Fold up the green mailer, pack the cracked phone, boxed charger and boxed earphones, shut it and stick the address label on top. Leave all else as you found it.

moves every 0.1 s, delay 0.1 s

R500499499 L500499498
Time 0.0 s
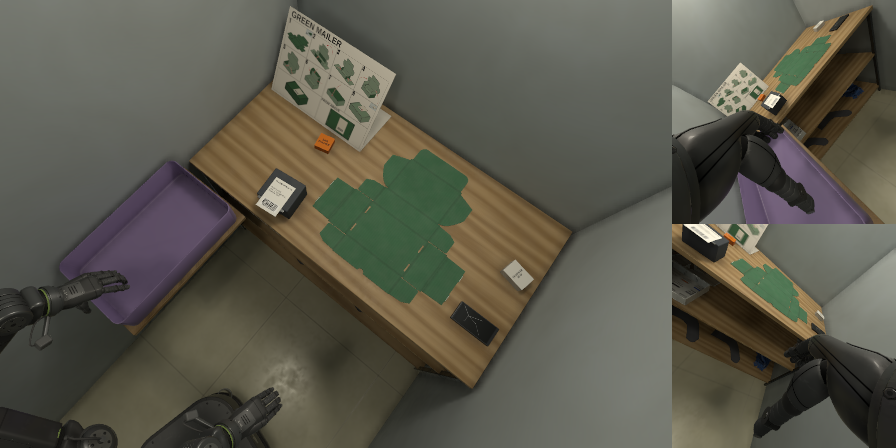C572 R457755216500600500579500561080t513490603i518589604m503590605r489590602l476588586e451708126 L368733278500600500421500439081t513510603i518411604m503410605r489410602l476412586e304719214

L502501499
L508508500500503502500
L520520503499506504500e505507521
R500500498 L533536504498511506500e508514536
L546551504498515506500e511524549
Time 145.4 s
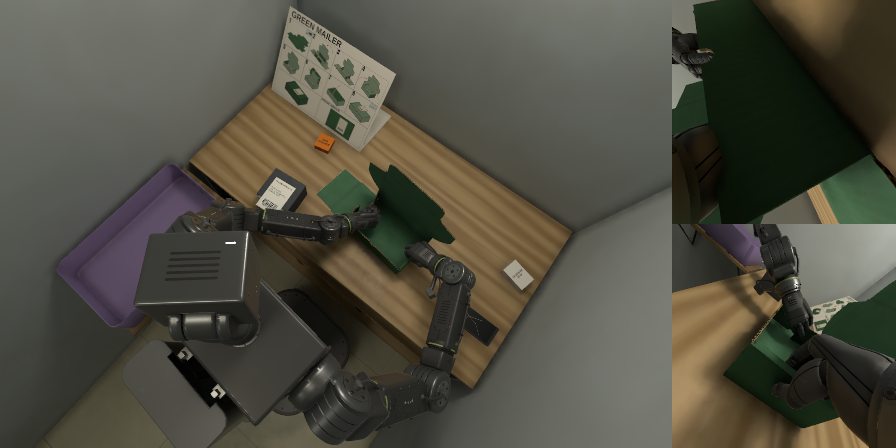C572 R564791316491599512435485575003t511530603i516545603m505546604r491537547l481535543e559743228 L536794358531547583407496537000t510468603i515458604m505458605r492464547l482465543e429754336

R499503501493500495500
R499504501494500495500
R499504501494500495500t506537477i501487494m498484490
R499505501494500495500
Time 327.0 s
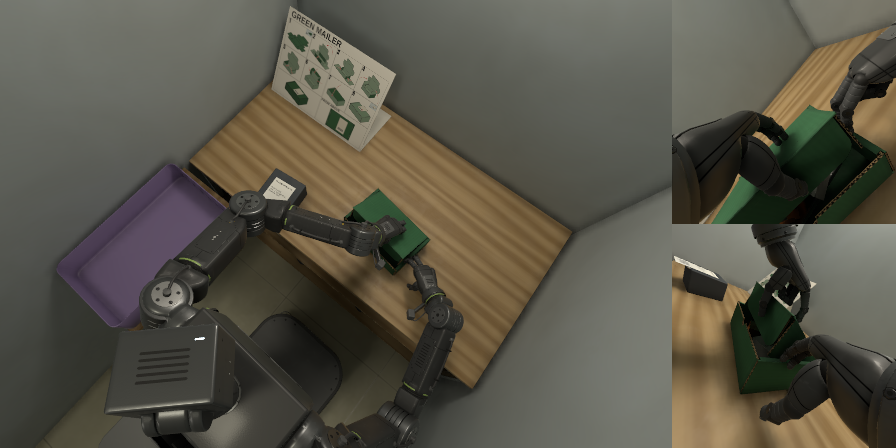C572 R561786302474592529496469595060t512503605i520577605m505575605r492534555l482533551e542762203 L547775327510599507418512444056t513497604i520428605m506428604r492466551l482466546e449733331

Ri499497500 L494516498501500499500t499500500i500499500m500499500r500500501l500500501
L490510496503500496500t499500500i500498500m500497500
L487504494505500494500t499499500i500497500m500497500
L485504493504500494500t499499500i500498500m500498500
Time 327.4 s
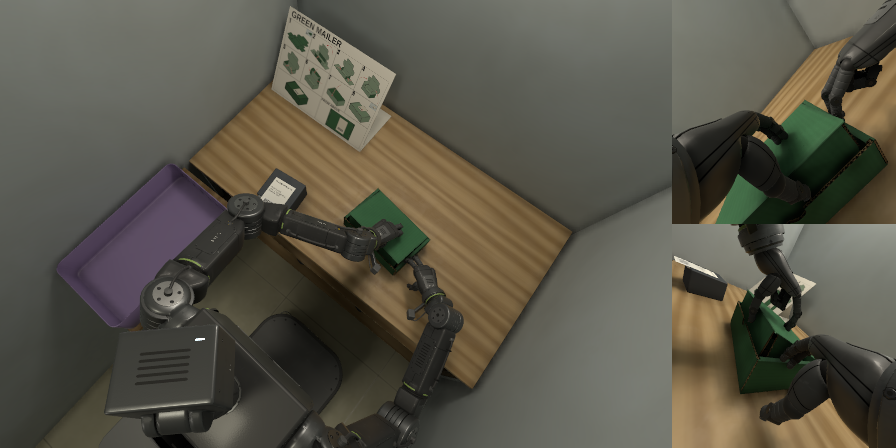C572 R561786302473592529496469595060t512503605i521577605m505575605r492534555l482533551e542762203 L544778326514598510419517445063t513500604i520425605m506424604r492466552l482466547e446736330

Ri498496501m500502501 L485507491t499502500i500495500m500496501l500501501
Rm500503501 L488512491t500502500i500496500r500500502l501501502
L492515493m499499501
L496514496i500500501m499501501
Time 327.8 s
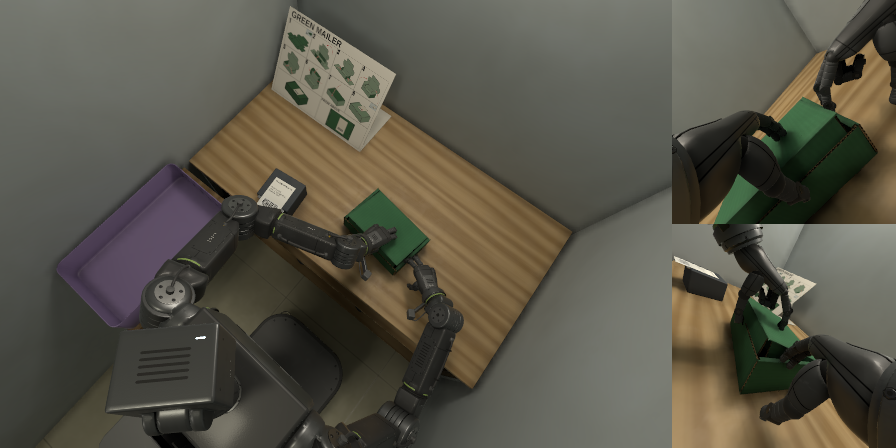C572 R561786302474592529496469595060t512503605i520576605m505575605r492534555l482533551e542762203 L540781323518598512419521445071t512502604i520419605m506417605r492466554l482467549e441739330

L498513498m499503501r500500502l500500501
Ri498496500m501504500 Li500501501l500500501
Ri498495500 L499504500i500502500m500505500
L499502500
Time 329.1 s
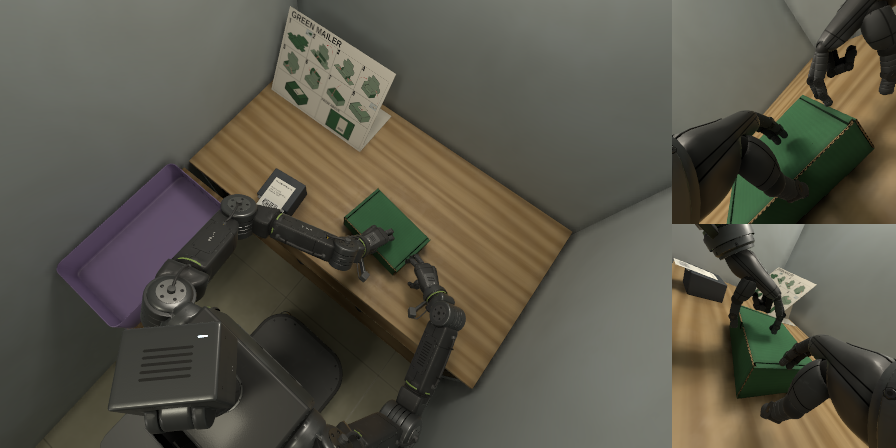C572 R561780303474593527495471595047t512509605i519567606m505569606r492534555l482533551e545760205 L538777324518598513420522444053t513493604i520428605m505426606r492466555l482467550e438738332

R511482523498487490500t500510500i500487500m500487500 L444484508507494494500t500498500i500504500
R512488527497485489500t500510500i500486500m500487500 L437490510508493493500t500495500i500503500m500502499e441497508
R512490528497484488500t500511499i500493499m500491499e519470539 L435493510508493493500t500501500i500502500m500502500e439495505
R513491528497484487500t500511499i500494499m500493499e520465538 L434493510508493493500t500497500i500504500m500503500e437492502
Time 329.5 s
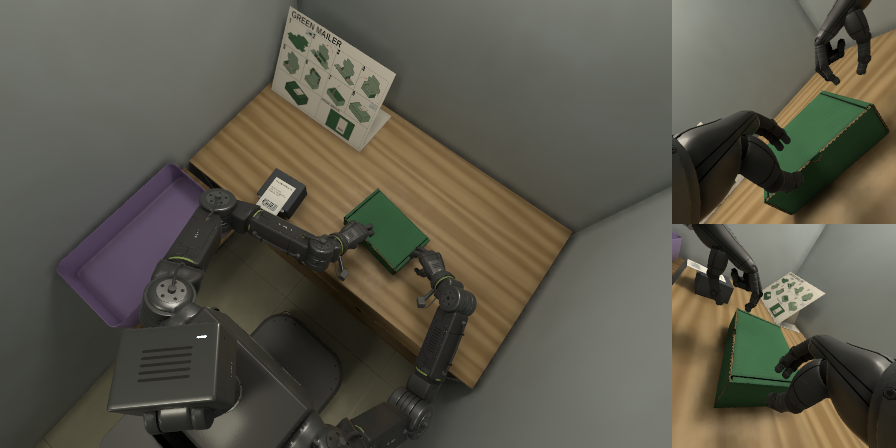C572 R565774311481596521477475594019t513521605i520552606m505554606r492534555l482533551e551752217 L520772327524595522426533441037t513485604i520435605m505436605r492466555l482467550e419737335

R513491526497485488500t500504499i499496499m500496499l500500499e519464535 L434494509508493493500t500497500i500502500m500502500e437490498
R512492522497487490500t500499500i500499500m500498500e514467532 L435495510508492493500t501487498i499506499m500506498r500500498l500500499
R509494515498491492500t500502500i500499500 L436497511508492492500t500498500i500501500m500501500r500501500l500500501
R505496508499495495500t501506499i500498499m500497499 L436499513508492492500t500494499i500504499m500504499r500500499l501500500
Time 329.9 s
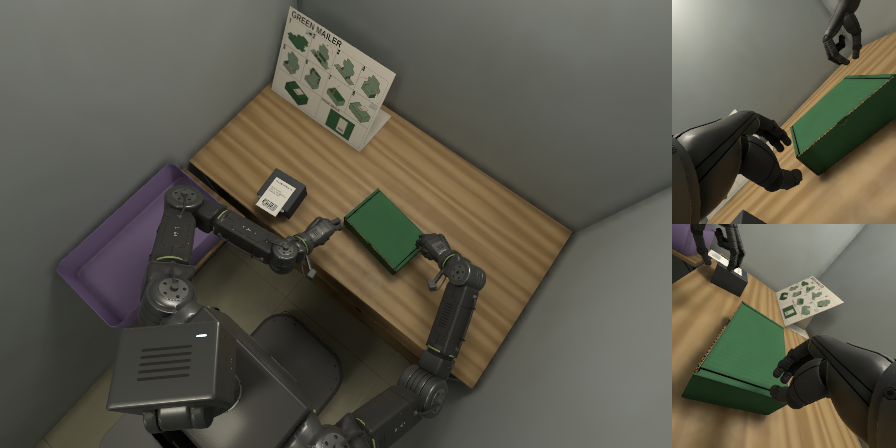C572 R570772320490598514458483589010t512526604i520548605m505549605r492534555l482533550e557741227 L498769331530590533435544439025t513478604i519440605m505440604r492466555l482467549e398733334

Rt500500501i500500501m500499500 L436502515509492492500t499504501i501499500m500499501r500500501l500500501
Rt500501500i500499500m500499500 L437505516509492492500
Rt501508498i499496499m499497499r500500499l500500499 L438508517509492492500t500504501i500498501
Rt500501500i500501500m500501500r499500500l501500500 L438509518509492492500
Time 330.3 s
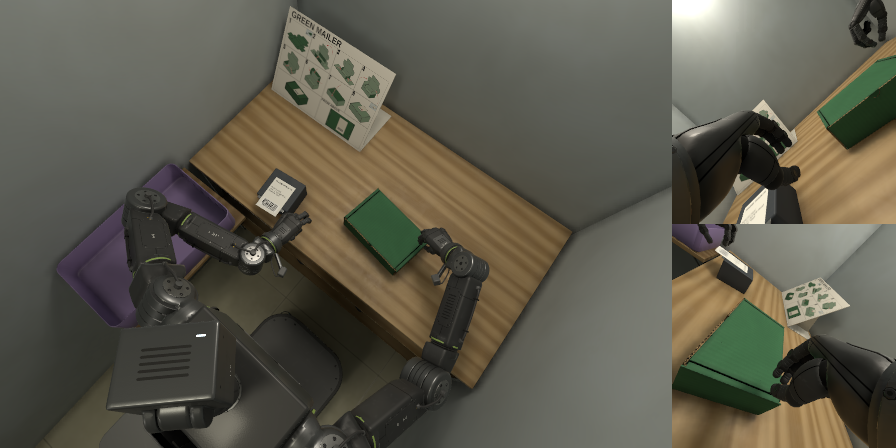C572 R571771321493599514455485588006t513529604i520548605m505547605r492534555l482533550e557740229 L477770337535583544446556438028t512481604i520440605m505440605r492466555l482467550e378724328

Rr500500501l500500501 L439510519509492492500
Rr500500501 L440510519509492492500
L447509517508493493500
L458507512507495494500
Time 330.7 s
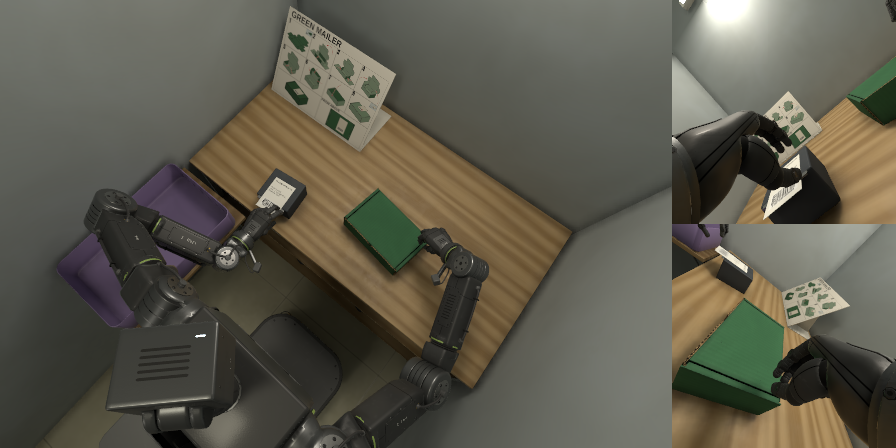C572 R571771321493599514455485588005t513530604i520549605m505548605r492534556l482533550e557740229 L456773344538574555457567439029t513482605i520439606m505440605r492466555l482467550e368714324

L472504508
L486502503503498498500
hold
L499500499
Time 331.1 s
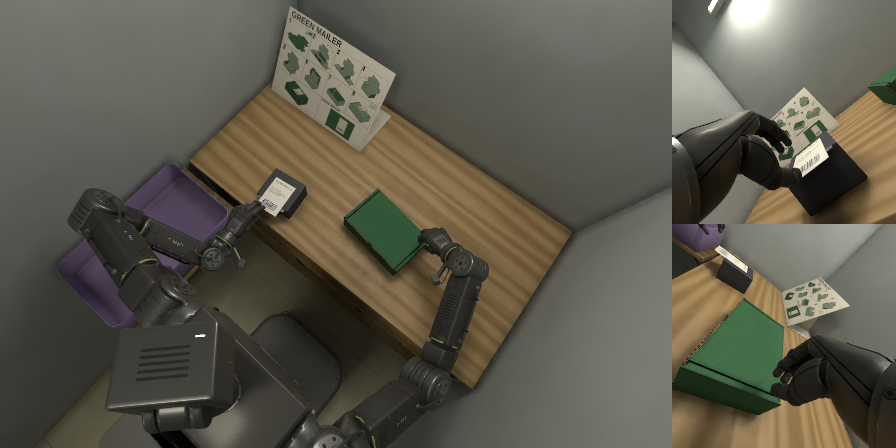C572 R571771321493599514455485588006t513530604i520549605m505548605r492534556l482533550e557740229 L447775347539569560463572442029t513482605i520439606m505440605r492466555l482467550e366711323

hold
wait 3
R501499498 L501499498
hold
hold
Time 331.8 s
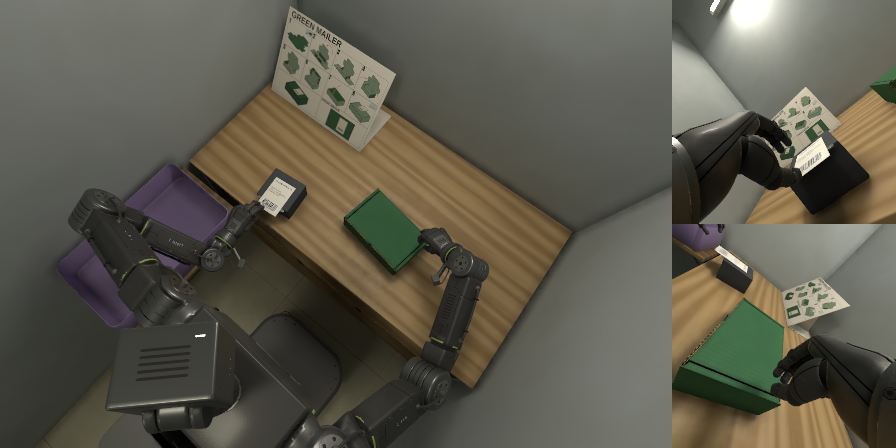C572 R571771321493599514455485588006t513530604i520549605m505548605r492534556l482533550e557740229 L447775347539569561463572442029t513482605i520439606m505440605r492466555l482467550e367712323

hold
L503506503
L506512507
L509517510
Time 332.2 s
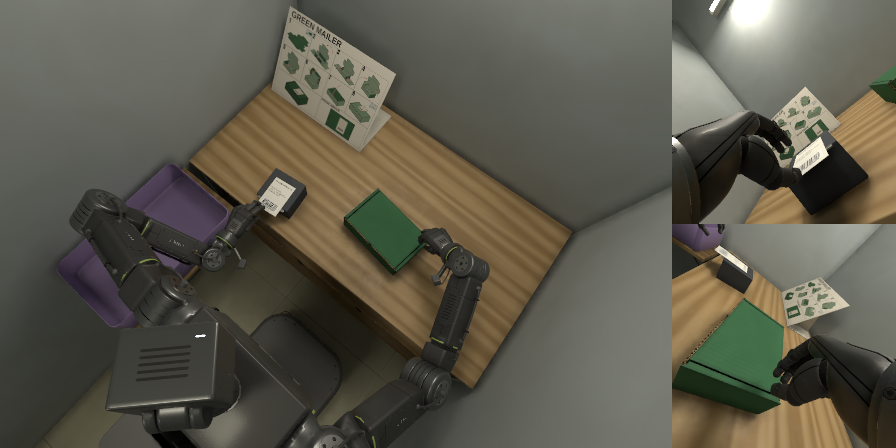C572 R571771321493599514455485588006t513530604i520549605m505548605r492534556l482533550e557740229 L448777348539569561463572442029t513482605i520439606m505440605r492466555l482467550e367713323

L510517511
L509513511
L508509510
L505505507
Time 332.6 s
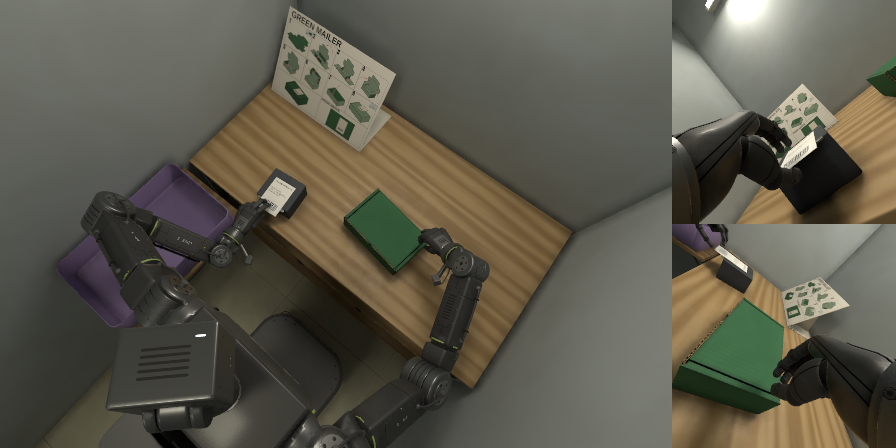C572 R571771321493599514455485588006t513530604i520549605m505548605r492534556l482533550e557740229 L451782352539569561463572442029t513482605i520439606m505440605r492466555l482467550e370718324

hold
hold
Lt500496500i500504500m500503500
Lt500494500i500506500m500505500
Lt500494500i500506500
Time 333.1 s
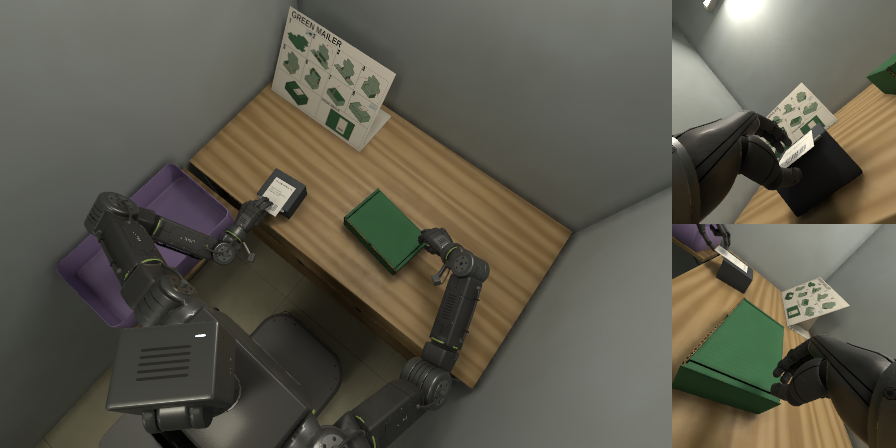C572 R571771321493599514455485588006t513530604i520549605m505548605r492534556l482533550e557740229 L452783353539569561463572442026t513480605i520441606m505441605r492466555l482467550e370719324

Lt500495500i500506500m500505500
Lt500496500i500506500m500505500
Lt500495500i500506500m500505500
Lt500495500i500506500m500505500
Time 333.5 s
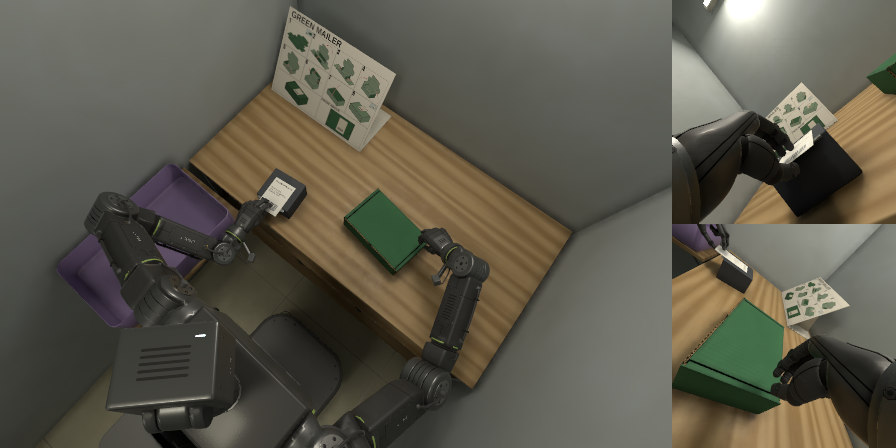C572 R571771321493599514455485588006t513530604i520549605m505548605r492534556l482533550e557740229 L452783353539569561463572442013t513474605i520449606m505448605r492466555l482467550e370719324

Lt500495500i500506500m500505500
Lt500495500i500507500m500505500
Lt500495500m500505500
L500499499t500493500i500502499m500505500
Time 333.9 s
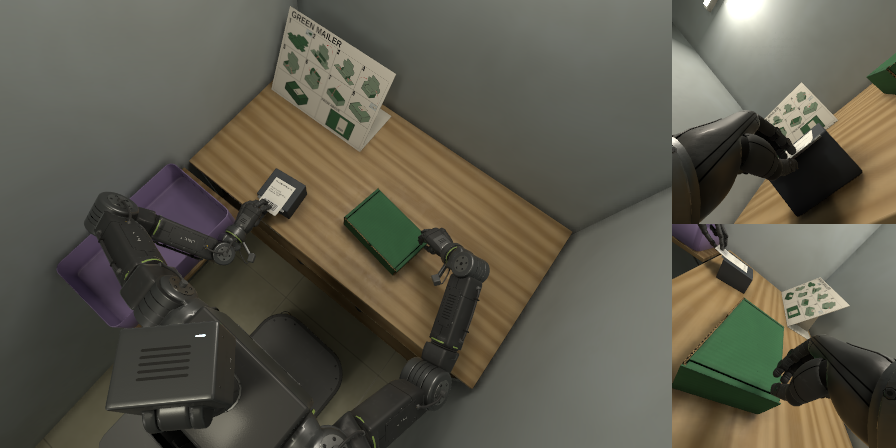C572 R571771321493599514455485588006t513530604i520549605m505548605r492534556l482533550e557740229 L451782353539569561463572442003t513470605i521454606m505453606r492466555l482467550e370719324

R500500499 Lt500492497i499505498m500502498l501500499
Lt501483493i497509497m500505496r500500498l501500498
Lt502477489i496512495m499510493
Lt503478489i496513494m499511494r500500497l500500498
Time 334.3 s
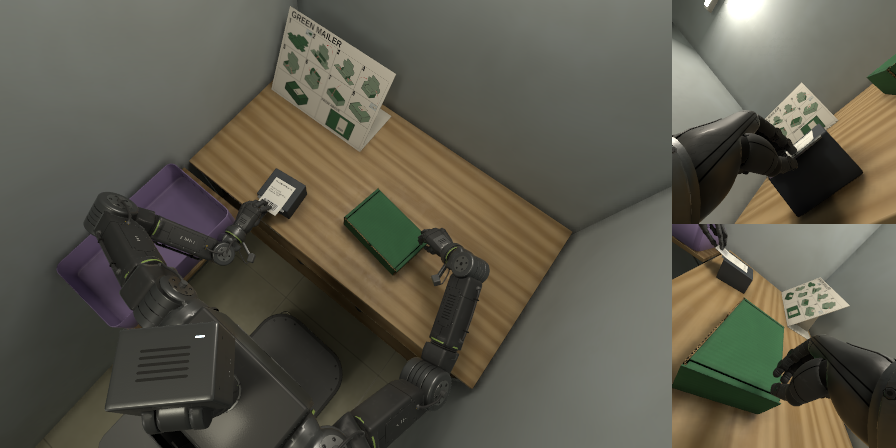C572 R571771321493599514455485588006t513530604i520549605m505548605r492534556l482533550e557740229 L452782353539569561463572442000t513467605i520455606m505454605r492466554l482467549e370719324

Lt503480491i497514494l500500498
L499502499499499501500r500500498
L499502499r500500498l501500498e503499503
Lr500500498
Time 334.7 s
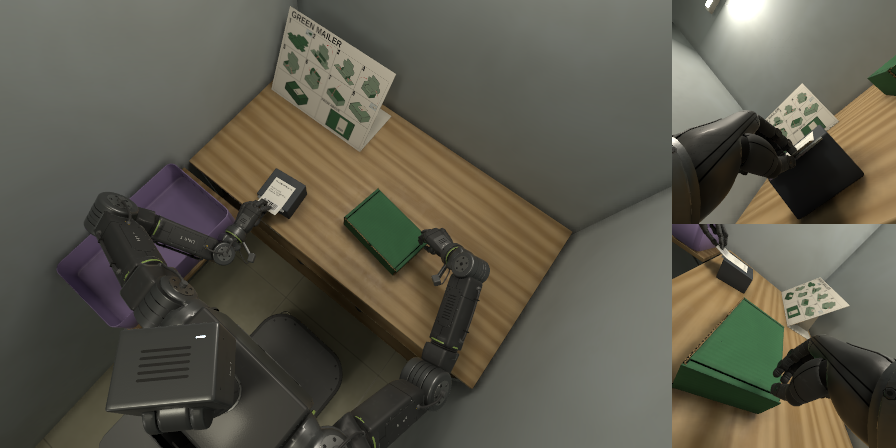C572 R571771321493599514455485588006t513530604i520549605m505548605r492534556l482533550e557740229 L452782353539569561463573442000t513466604i522456606m504455605r492466552l482467547e371719324

Lr500500498l500500498
hold
Lr500499498l500500498
L501498500
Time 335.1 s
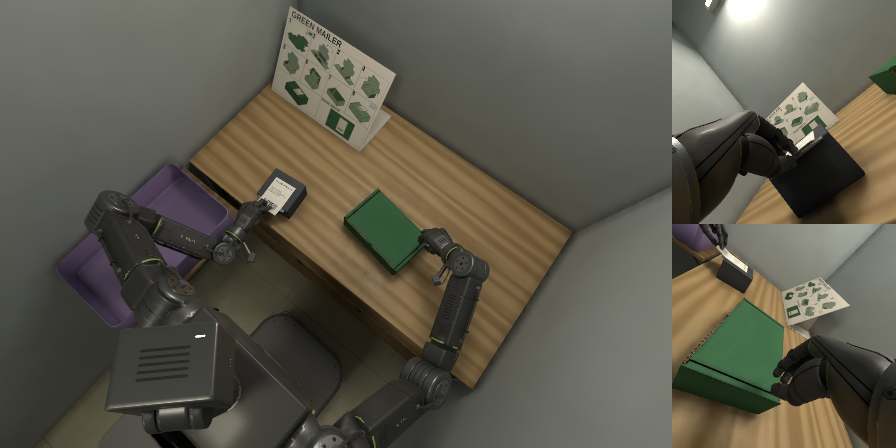C572 R571771321493599514455485588006t513530604i520549605m505548605r492534556l482533550e557739229 L451782353539569562464573442000t513466604i522456606m504455605r492467550l482467545e371718325

L502492502
L504485504
L505479506i494513494m500508496r499499499l500499499
L506473508
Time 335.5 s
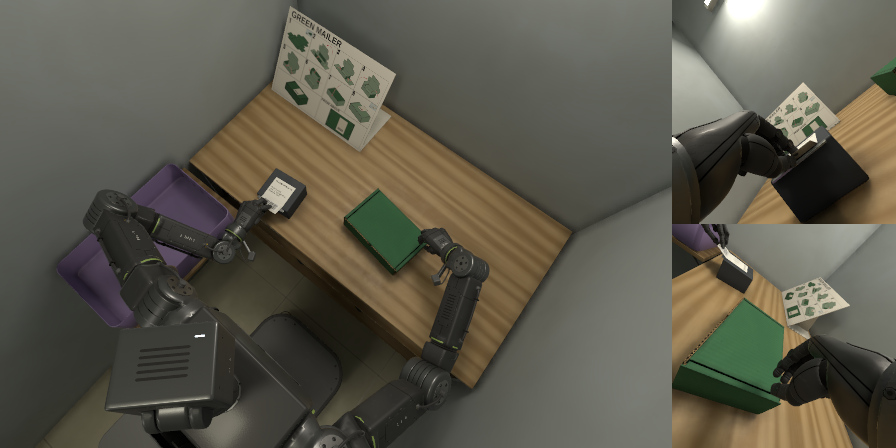C572 R571771321493599514455485588006t513530604i520549605m505548605r492534556l482533550e557739229 L452779355538569561463572441000t513466604i522458605m504457604r492466548l482467544e370716325

L507467509
L507465510
L508464511r500499499l500499500
L507464511
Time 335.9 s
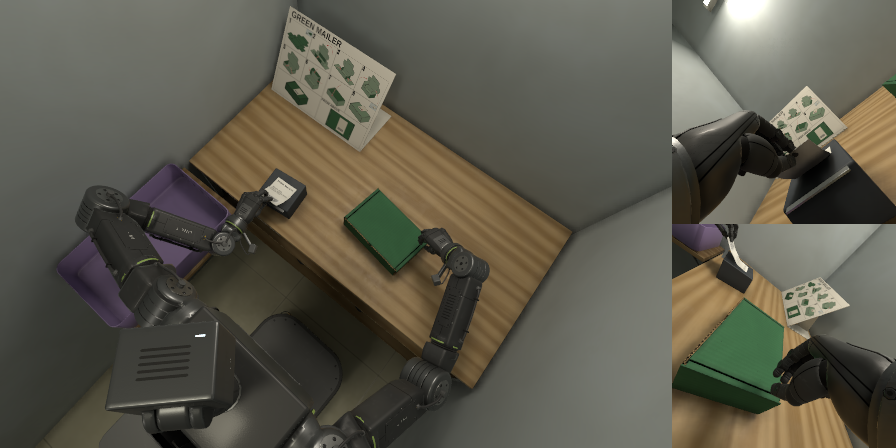C572 R571771321493599514455485588006t513530604i520549605m505548605r492534556l482533550e557739229 L455768358538570561463572441000t513465604i522459605m504456604r491465548l482466543e368709325

L508463511
L507465510
L506469508
L504477506
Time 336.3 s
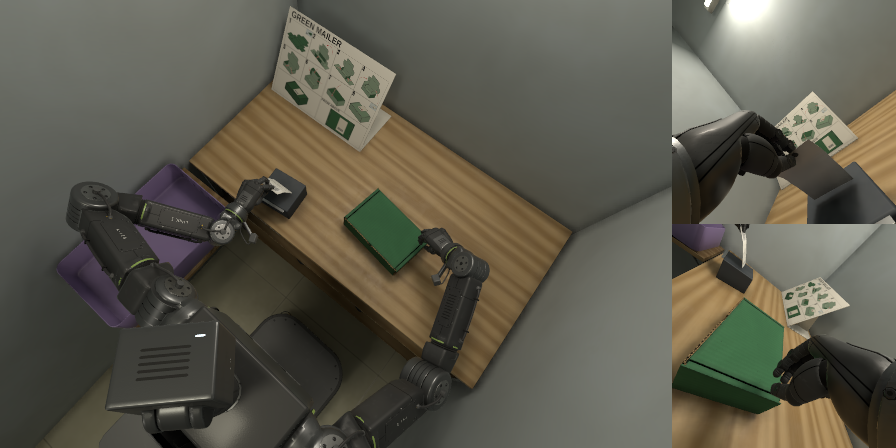C572 R571771321493599514455485588006t513530604i520549605m505548605r492534556l482533550e557739229 L457756362538570561463572441000t513465604i522459605m504456604r491464547l482465543e366704324

hold
L501494500
Li494512494m501508495
hold
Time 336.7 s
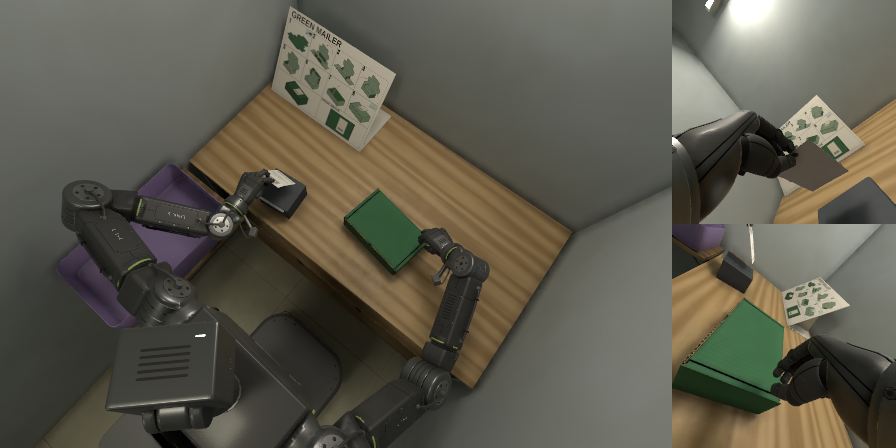C572 R571771321493599514455485588006t513530604i520549605m505548605r492534556l482533550e557739229 L458752364538570561463572441000t513465604i522459605m504456604r491464547l482465543e366702323

hold
L508499496500501500500i498512494m499507496
L518499494500502500500
L532498489500503500500
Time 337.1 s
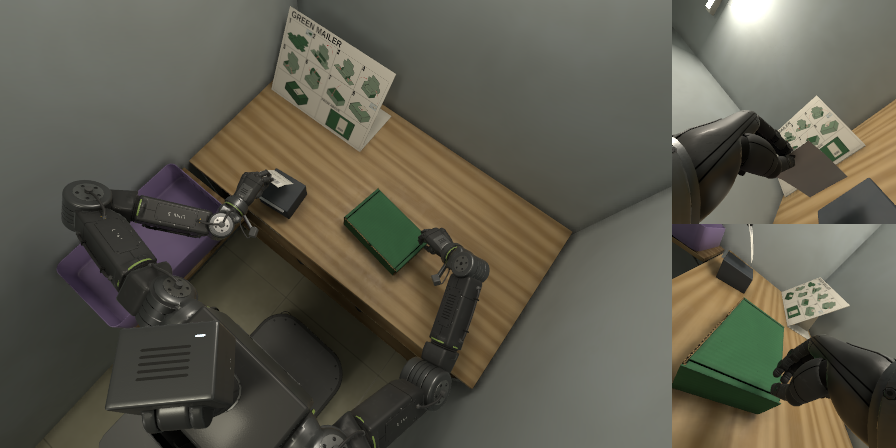C572 R571771321493599514455485588006t513530604i520549605m505548605r492534556l482533550e557739229 L459752363538570561463572441000t511465604i515458605m506457604r491464547l482465543e367704324

L544497486501504500500i502510495
L552497483500505500500
L556496481500505500500e540539519
L557496481500505500500i501511495m498508495e544537518
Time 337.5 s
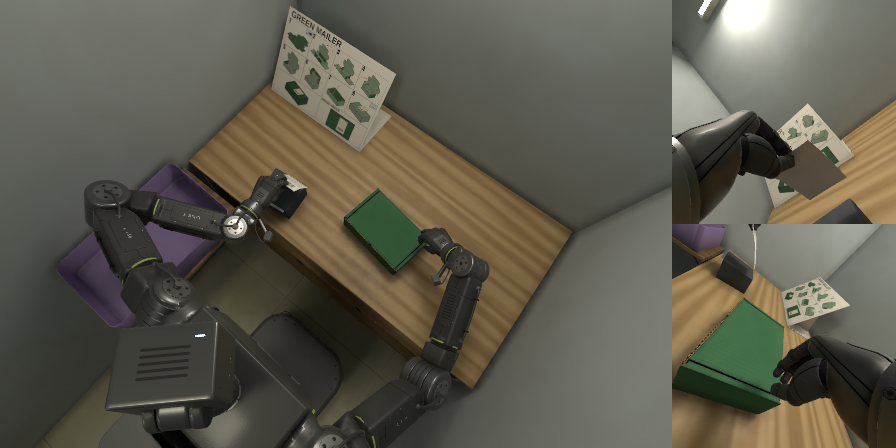C572 R571771321493599514455485588006t513530604i520549605m505548605r492534556l482533550e557739229 L474751359541570559460572443000t512465604i516457605m506457604r491464547l482465543e377716330

L557496481500506499500e548534516
L557497481500506499500e550532513
L557499481500506500500e552530510
L557500481500506500500e553527507
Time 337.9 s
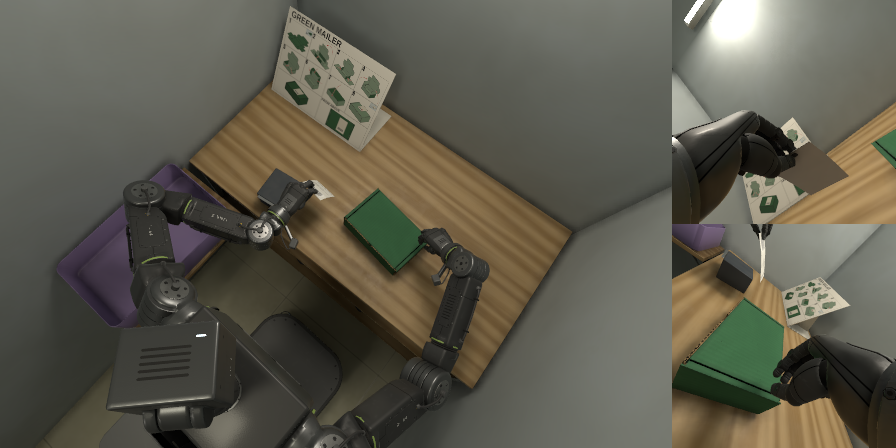C572 R571771321493599514455485588006t513530604i520549605m505548605r492534556l482533550e557740229 L494750353545570556457572445000t513465604i522459604m504456604r491464547l482465543e393728335

L557501481501506500500e554524504
L556502481501505500500m500510494e554521501
L556503481500505499500e554518499
L556504481500505499500e553515497
